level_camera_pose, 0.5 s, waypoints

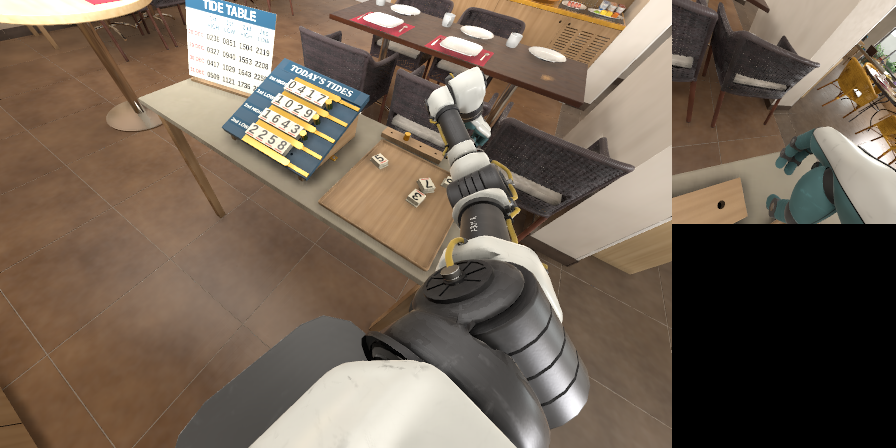R 452 455 630, 0 100 0, 99 0 17, 32, tips 15 23 124, 23 70 125, 6 70 125, -10 40 66, -21 40 59. Base. Head -40 50. Camera 531, 7 83 55, 100 -9 0
R613614408500600500599500517032t500500500i500500500m500500500r500500500l500500500 B500500500 E500500

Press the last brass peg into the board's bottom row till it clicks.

R595612420499600499577501564033t500499500i500501500r500500499l499500500 E501500
